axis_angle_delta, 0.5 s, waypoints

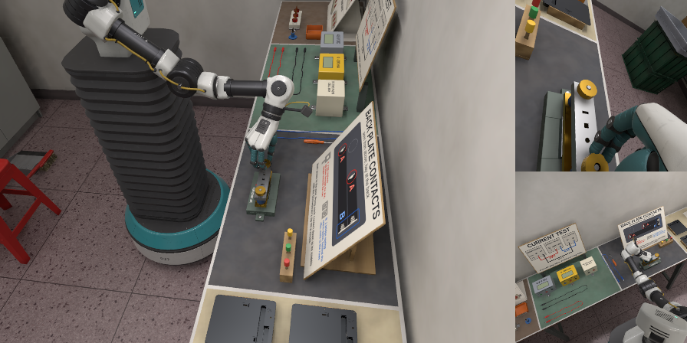R 535 -362 92, 1 0 -100, -48 -88 0, 23, tips 15 27 124, 24 65 125, 6 65 125, -10 43 56, -22 42 51. Base. Camera 676 -1169 877, -14 69 -71, 99 15 -5

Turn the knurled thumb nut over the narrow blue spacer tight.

position: -0.2 -0.2 0.0; rotation: 0.01 0.02 1.00 44.8; gripper: 3.0; thumb: -0.1 -0.4 0.0; index: 0.0 0.2 0.0; middle: 0.0 0.4 0.0; ring: -0.1 -0.1 0.0; little: 0.0 0.0 0.0
